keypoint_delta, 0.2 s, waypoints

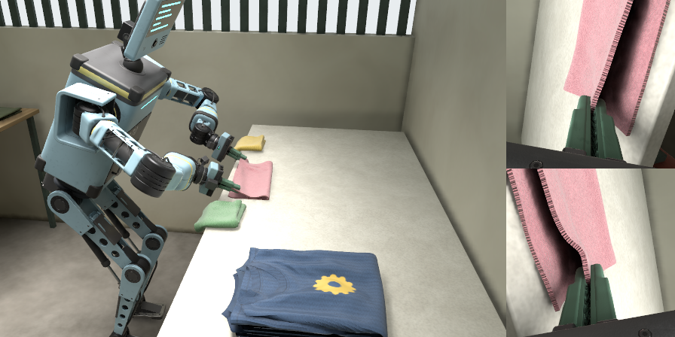R -57 707 1388, 90 43 10, 43 -90 -5, 3. L -38 704 1654, 87 43 -26, -42 90 6, 3. Base. Camera 1540, 0 41 91, 100 0 0

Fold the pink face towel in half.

R495500502502496499498504499 L494499501502496499498504500 B500500500
